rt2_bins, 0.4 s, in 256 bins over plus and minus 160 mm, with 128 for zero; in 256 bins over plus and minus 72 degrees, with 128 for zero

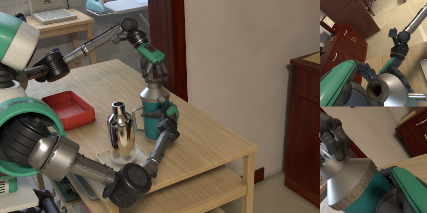R 601 115 115, -16 96 -21, 99 16 1, 96, tips 16 -10 123, 22 106 124, 5 101 127, -12 101 123, -28 99 105. L 600 117 232, 0 0 -100, -41 91 0, 46, tips 15 -18 124, 25 -78 125, 6 -79 125, -10 -41 57, -22 -41 51. Base. Camera -106 -1211 834, 43 79 -42, 86 -50 -6

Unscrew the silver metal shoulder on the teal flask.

0 128 128 128 128 128 128 32 128 128 128 128 128 128 128 128 128 128 128 128 128 128 128 127 127 128 129 128 205 174 128 128 128 128 128 128 128 128 128 128 127 127 128 127 128 128 128 128
